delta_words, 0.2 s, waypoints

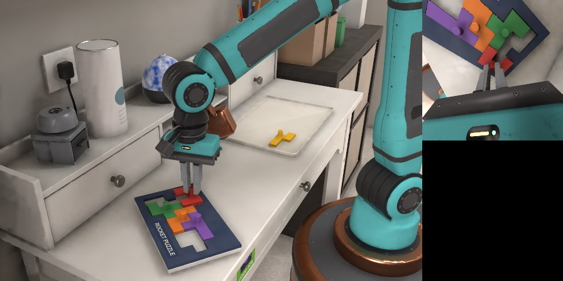R -48 515 781, 0 100 0, -95 0 30, 11. Camera 558, -1 46 89, 100 1 0

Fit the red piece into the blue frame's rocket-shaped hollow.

R down 6 tipaway 0 close 11
